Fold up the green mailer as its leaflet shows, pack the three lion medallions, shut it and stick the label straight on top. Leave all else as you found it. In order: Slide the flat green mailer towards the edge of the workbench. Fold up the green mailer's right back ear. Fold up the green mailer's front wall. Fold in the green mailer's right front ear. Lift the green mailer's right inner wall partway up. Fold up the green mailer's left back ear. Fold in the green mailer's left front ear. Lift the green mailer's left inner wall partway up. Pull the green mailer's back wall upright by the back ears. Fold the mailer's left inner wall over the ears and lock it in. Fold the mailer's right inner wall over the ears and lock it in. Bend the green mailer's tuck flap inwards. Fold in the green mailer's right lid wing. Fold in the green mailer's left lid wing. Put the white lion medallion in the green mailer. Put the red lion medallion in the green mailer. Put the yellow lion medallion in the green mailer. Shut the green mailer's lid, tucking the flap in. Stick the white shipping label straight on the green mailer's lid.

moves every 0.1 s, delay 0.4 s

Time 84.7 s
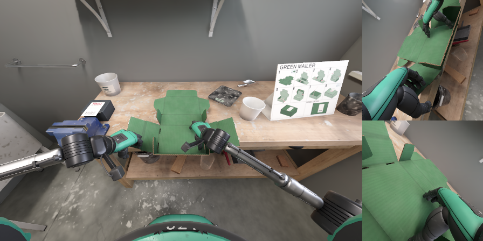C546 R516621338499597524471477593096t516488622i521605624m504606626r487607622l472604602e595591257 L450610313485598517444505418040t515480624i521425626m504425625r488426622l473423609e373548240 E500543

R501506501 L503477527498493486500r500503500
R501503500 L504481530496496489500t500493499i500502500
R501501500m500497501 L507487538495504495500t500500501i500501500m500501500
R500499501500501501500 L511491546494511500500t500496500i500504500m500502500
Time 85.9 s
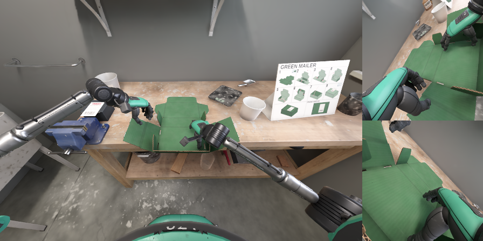C546 R516620338499599514473486595096t518491623i521605624m504605625r487607622l472604602e592590259 L459598347499600498431498428029t515475624i521431625m504431625r488430622l472428609e388562267 E500543

R487499500499501500500t499500500 L506505518502519499500
R487500500499501500500 L506505519501519499500
R487500499499501500500 L506505519501519499500
R488499499499501500500 L505504518501519499500
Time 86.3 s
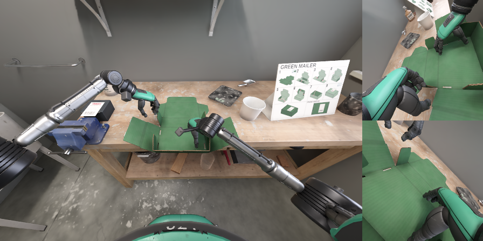C546 R513619339499600504477495597096t516488623i521605624m504606625r487607622l472604602e587591264 L463599358498600497413496450030t515475624i521430625m504430625r488430622l472428609e399564279 E500543

R487499499499501500500 L505504518501519499500
R488499499499501500500 L506504517501517499500
R493500499 L504503510501510500500
L501501503500504500500
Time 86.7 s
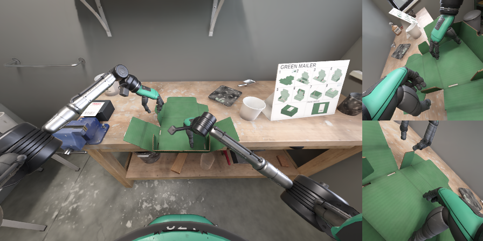C546 R508619339500600503478497598096t515488623i521605624m504606625r487607622l472604602e581592266 L465601365499600498403498474030t515476624i521430625m504430625r488430622l472428609e410562287 E500543

hold
L499500500
hold
hold
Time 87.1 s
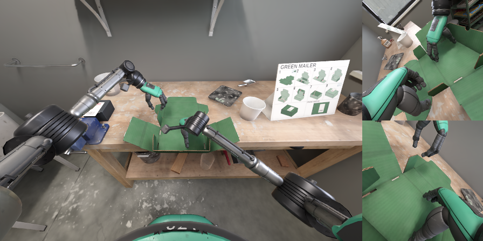C546 R502618338500600501480499598096t515488623i521605624m504606625r487607622l472604602e577593268 L468603372500600500400500501030t515476624i521430625m504430625r488430622l472428609e424557295 E500543

hold
hold
R500499499 L499499499
R499498498 L499499497
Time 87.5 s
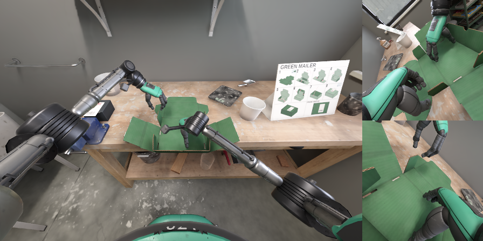C546 R502618339500600501480499598096t515488623i521605624m504606625r487607622l472604602e577593268 L468603372501600499400501502030t515476624i521430625m504430625r488430622l472428609e425556296 E500543

hold
hold
hold
R499500500t500503501i500497501m500496500r500496500l500498501 L501502500
R498500499499501499500t500509501i500491501m500491500r500491500l500494503 L502504499
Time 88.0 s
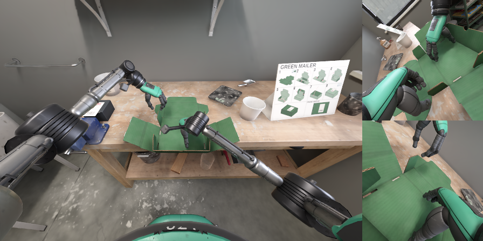C546 R502618338500600501480499598096t515488623i521605624m504606625r487607622l472604602e577593268 L468603372500600499400500502030t515476624i521430625m504430625r488430622l472428609e424557296 E500543

R498500498498501499500t500512501i500488501m500488500r500488500l500492504 L502506499
R497500498t500511500i500489500m500488500r500489500 L501506500
R497500498499500500500t500511500i500490499m500488500r500488500l500495502 L501506500
R498500498498500500500t500504500i500499500m500499500r500494500l500493503 L502506499
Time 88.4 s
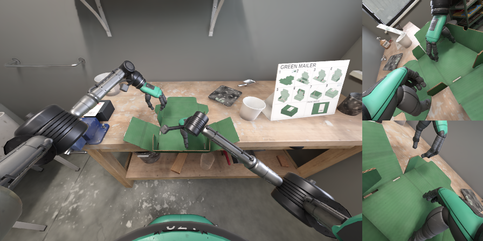C546 R502618338500600501480499598096t515490624i521603625m504604625r488604622l472603603e577593268 L468603372500600499400500502030t515476624i521430625m504430625r488430622l472428609e424557295 E500543

R498500498t500517500i500493500m500495500r500494500l500491503 L502506499
R498500498499501499500t500504500i500496500m500496500r500497500 L502505500
R498500498498501500500t500511500i500494500m500496500 L501505500
R499500499497501501500t500496500i501500500m500498500 L501506500
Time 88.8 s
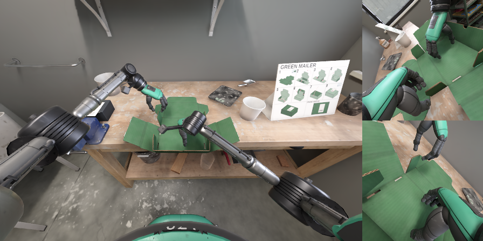C546 R501618337501600499481501598068t515505624i521588625m504588625r488589622l472595607e575593269 L469606372500600499400500502030t515476624i521430625m504430625r488430622l472428609e425558295 E500543

R501501500497501503500i500501500 L501506500
R503502500497501504500i500501500 L502505500
R503505500497501504500 L502505500
R502508500 L502506499
